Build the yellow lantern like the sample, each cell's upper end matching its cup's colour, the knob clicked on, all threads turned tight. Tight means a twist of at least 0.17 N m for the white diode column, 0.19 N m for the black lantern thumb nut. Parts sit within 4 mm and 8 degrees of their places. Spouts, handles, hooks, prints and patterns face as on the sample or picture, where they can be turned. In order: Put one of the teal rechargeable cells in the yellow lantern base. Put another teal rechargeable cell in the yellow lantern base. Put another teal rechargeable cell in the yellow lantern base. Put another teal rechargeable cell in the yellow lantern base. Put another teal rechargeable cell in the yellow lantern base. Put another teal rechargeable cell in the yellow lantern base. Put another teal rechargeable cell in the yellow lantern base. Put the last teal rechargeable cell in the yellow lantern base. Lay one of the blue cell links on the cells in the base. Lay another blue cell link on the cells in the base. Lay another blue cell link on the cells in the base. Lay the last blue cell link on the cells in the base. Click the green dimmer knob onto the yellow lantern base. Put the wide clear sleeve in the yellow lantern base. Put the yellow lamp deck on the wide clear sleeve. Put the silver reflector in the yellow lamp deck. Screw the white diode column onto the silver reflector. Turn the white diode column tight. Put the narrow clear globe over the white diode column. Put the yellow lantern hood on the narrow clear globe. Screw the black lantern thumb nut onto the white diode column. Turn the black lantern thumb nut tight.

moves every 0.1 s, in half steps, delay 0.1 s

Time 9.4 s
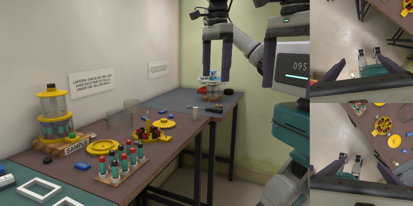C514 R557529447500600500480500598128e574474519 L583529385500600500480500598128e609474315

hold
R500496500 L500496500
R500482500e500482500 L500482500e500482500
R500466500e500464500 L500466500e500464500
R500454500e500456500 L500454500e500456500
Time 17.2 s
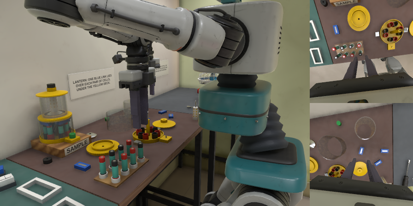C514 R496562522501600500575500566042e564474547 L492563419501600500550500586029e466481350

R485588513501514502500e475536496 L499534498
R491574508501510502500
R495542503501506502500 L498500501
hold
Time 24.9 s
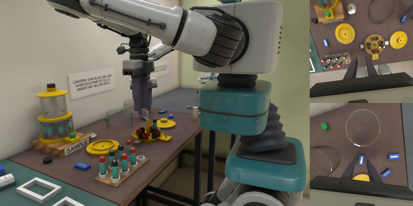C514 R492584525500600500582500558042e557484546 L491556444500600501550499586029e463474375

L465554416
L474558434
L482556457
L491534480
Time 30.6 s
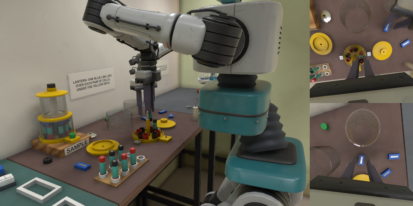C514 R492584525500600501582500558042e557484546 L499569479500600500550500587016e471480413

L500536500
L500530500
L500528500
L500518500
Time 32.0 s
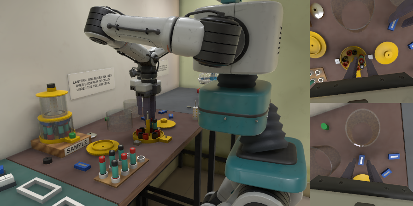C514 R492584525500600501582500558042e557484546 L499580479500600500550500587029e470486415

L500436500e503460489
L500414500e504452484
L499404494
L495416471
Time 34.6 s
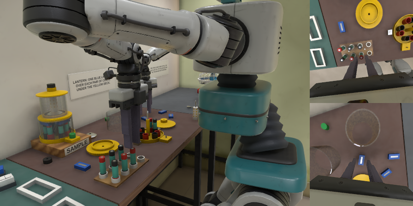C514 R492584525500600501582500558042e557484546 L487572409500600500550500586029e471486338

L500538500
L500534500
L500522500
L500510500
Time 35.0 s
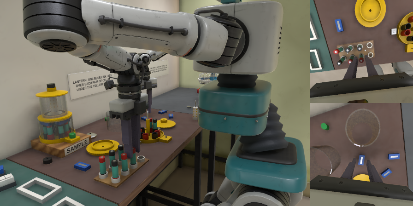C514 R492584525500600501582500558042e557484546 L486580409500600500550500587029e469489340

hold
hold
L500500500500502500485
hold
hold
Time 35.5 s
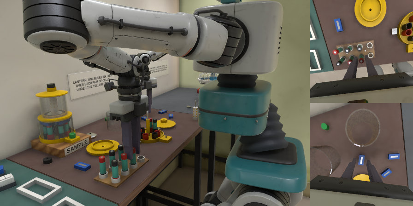C514 R492584525500600501582500558042e557484546 L486581409500600500551500586029e469490340

hold
hold
L500500500500500500497
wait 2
L500468500
L501438506
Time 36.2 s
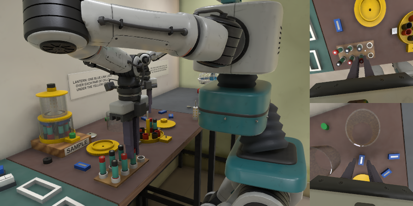C514 R492584525500600501582500558042e557484546 L486581409500600500551500586016e469490340

L505428532e493458525
L509430560e479446560
L511444584e472450592
L516460599e472460611
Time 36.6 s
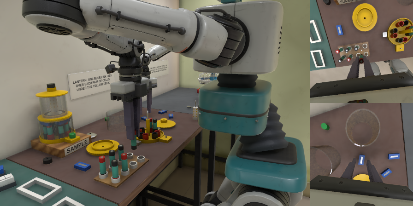C514 R492584525500600501582500558042e557484546 L487566416500600500551500586016e468481346

L519474605e480468618
L518484607e488478615
L518492607e496488613
L517498606e504494606
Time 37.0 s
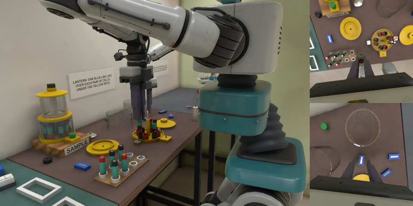C514 R492584525500600501582500558042e557484546 L491559439500600499551501586016e463474372

L514508591
L510516570
L505514536
L502506511
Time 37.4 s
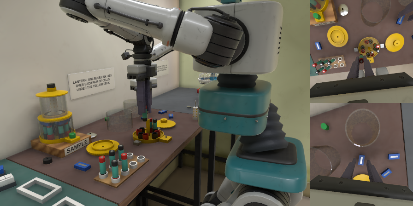C514 R492584525500600501582500558042e557484546 L495561459500600499551501586016e465474393

hold
hold
hold
hold
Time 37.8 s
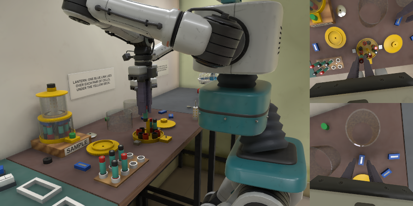C514 R492584525500600501582500558042e557484546 L495562460500600500551500586016e465475394

L497522499
L497544499
L500554500
L500554500
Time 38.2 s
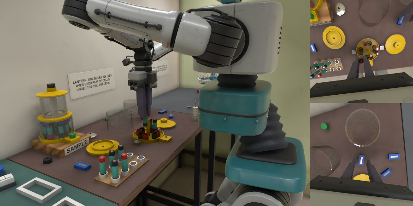C514 R492584525500600501582500558042e557484546 L494568460500600500551500586016e464477395

L500544500
L500534500
L500530500
L500528500
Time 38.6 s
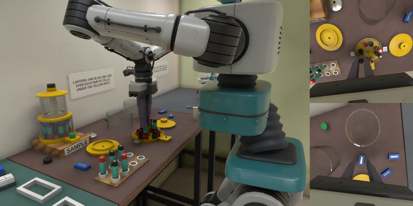C514 R492584525500600501582500558042e557484546 L495577460500600500551500586016e463483397

L500518500
hold
hold
L500500500500498500513
hold
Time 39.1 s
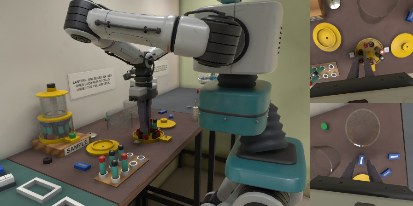C514 R492584525500600501582500558042e557484546 L495580460500600500551500586016e463485398

hold
hold
hold
hold
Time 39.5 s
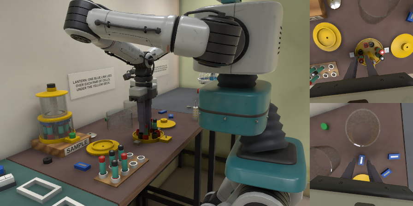C514 R492584525500600501582500558042e557484546 L495580460500600500550500586029e463485398

L500496500e501488497
L500474500
L499450498
L498442492
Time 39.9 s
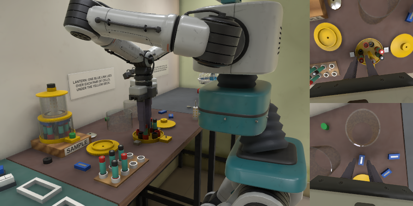C514 R492584525500600501582500558042e557484546 L495578460500600500550500586029e464483397

L493448481
L481460455
L471472429
L467484415
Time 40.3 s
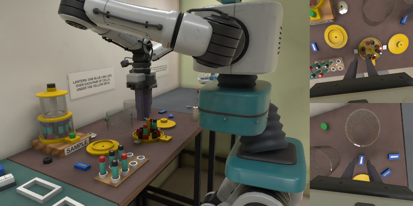C514 R492584525500600500582500558042e557484546 L492567455500600500550500586029e463477389

L467494411e500496396
L464500410e506502395
L464506410e512512396
L465516412e517520398
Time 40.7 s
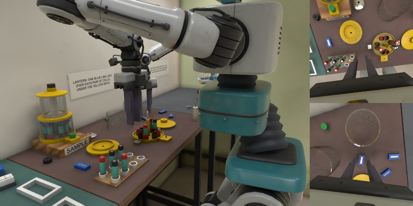C514 R492584525500600500582500558042e557484546 L485564436500600501550499586029e463477366

L465522416e523526404
L474530434
L484534456
L491522477
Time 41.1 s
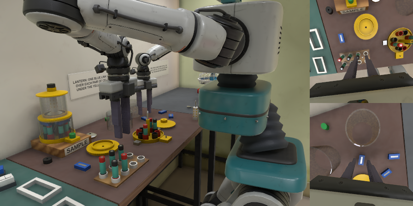C514 R492584525500600500582500558042e557484546 L478569418500600501550499586029e468483345

hold
hold
hold
hold
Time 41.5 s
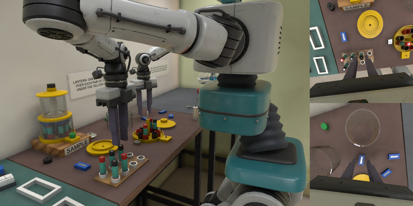C514 R492584525500600500582500558042e557484546 L477572415500600500550500586029e468485343

hold
hold
L500516500
L500534500
L500538500
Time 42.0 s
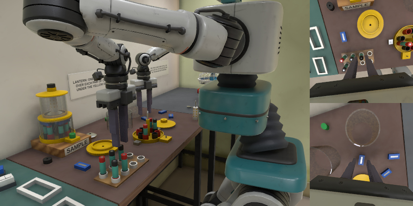C514 R492584525500600501582500558042e557484546 L477575415500600500550500586029e468485343

L500534500
L500522500
L498510501
hold
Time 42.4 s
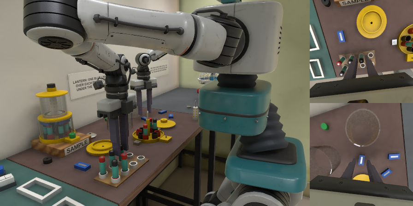C514 R492584525500600501582500558042e557484546 L477581415500600500550500586029e467488345

hold
L502500499502500499485
hold
L500500500
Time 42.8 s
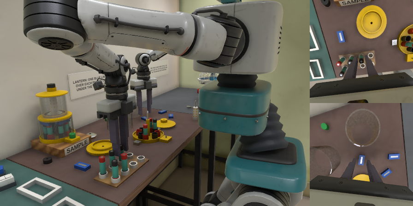C514 R492584525500600501582500558042e557484546 L477581415500600500550499586029e467488345

hold
hold
L500500500500500500497
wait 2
L501470502
L501440506e507470496
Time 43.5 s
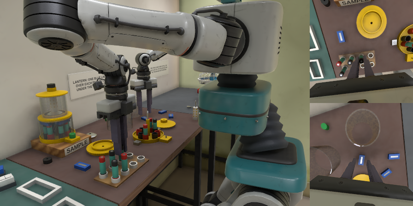C514 R492584525500600501582500558042e557484546 L477581415500600500550499586016e467489344

L507428528
L516430556
L522444578498500501500
L525460592
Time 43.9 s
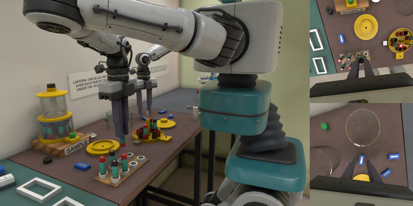C514 R492584525500600501582500558042e557484546 L478566421500600501550499586016e467481349

L526472598e486468607
L528482601e494474610
L528490604e500486608
L527498600e505494601
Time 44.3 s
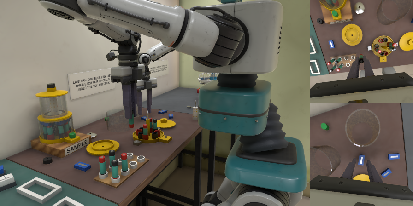C514 R492584525500600501582500558042e557484546 L484560443500600499550501586016e463474373

L523508584
L517516566
L509512536
L502504511
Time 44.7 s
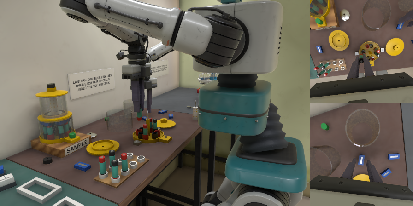C514 R492584525500600501582500558042e557484546 L490561461500600499550501586016e465474394

hold
hold
hold
hold
